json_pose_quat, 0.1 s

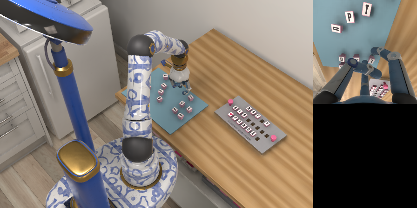R 479 230 69, 0 1 -100, 93 -38 0, 36, tips 0 29 102, 22 12 147, -21 12 146. Base. Camera -415 -717 1513, 40 50 -76, 75 -66 -5
{"arm": {"position": [0.479, 0.230, 0.069], "rotation": [0.004, -0.829, -0.559, -0.002], "gripper": 0.036, "thumb": [0.000, 0.029, 0.102], "index": [0.022, 0.012, 0.147], "middle": [-0.021, 0.012, 0.146]}, "base": [0.000, 0.000, 0.000]}

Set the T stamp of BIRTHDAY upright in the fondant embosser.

{"arm": {"position": [0.468, 0.288, 0.067], "rotation": [0.004, -0.771, -0.637, -0.002], "thumb": [0.000, 0.028, 0.102], "middle": [-0.022, 0.012, 0.147]}}
